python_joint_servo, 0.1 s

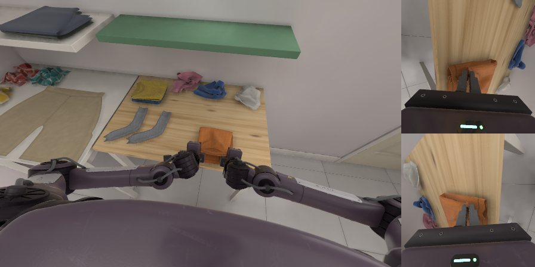R joints 39 45 -86 124 -5 -76 5, 417 -62 37, 64 5 -76, -76 5 -64, 5. L joints 25 45 -78 124 22 -73 -27, 420 76 38, 64 -6 -76, 77 4 64, 6. Torso joints 733. Base. Head 10 56. Camera 124 12 632, 55 10 -83, 17 -99 0
right.servo_j([0.676, 0.781, -1.500, 2.159, -0.095, -1.325, 0.095])
right.gripper.move(0.005)
left.servo_j([0.436, 0.789, -1.363, 2.169, 0.378, -1.274, -0.473])
left.gripper.move(0.006)
torso.move(0.733)
base.move(0.000, 0.000, 0.000)
head.move(0.173, 0.978)

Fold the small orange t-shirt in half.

right.servo_j([0.682, 0.781, -1.509, 2.159, -0.092, -1.326, 0.096])
right.gripper.move(0.000)
left.servo_j([0.442, 0.792, -1.373, 2.169, 0.384, -1.273, -0.472])
left.gripper.move(0.007)
head.move(0.175, 0.978)
